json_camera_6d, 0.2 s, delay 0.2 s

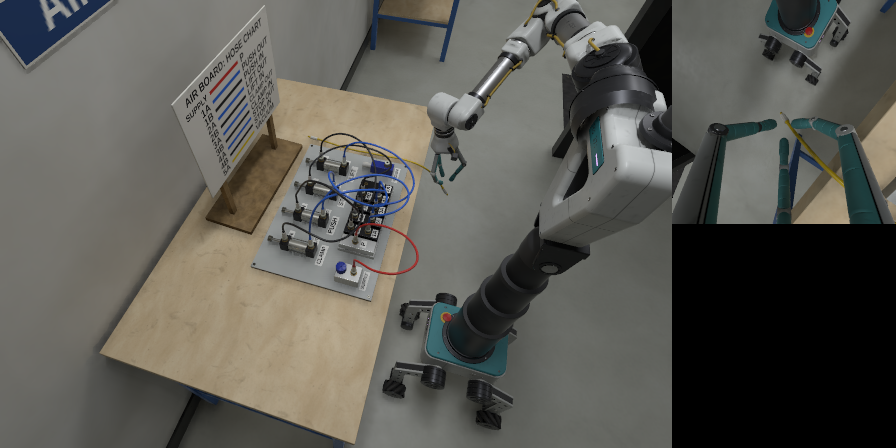R 380 -160 1332, 23 60 77, -93 -11 36, 26, tips 0 -19 199, 17 10 200, -17 10 200. Base. Camera 1841, -1 -56 -83
{"arm": {"position": [0.380, -0.160, 1.332], "rotation": [-0.301, 0.791, -0.532, -0.926, -0.109, 0.362], "gripper": 0.026, "thumb": [0.000, -0.019, 0.199], "index": [0.017, 0.010, 0.200], "middle": [-0.017, 0.010, 0.200]}, "base": [0.000, 0.000, 0.000]}

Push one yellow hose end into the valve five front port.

{"arm": {"position": [0.384, -0.148, 1.345], "rotation": [-0.302, 0.787, -0.537, -0.928, -0.114, 0.355], "gripper": 0.026, "thumb": [0.000, -0.019, 0.199], "index": [0.017, 0.010, 0.200], "middle": [-0.018, 0.010, 0.200]}, "base": [0.000, 0.000, 0.000]}
